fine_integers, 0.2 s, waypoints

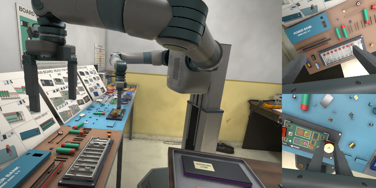R 442 -119 42, 0 0 -100, -8 -100 0, 24. L 675 403 214, -1 0 -100, -47 -88 0, 128. Base. Camera 533 894 352, -22 -95 -21, -97 21 7
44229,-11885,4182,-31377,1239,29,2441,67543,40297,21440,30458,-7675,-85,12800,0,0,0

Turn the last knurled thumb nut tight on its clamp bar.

44229,-11934,4213,-31370,1731,38,46,67537,40307,21443,30457,-7673,-84,12800,18,-5,-1
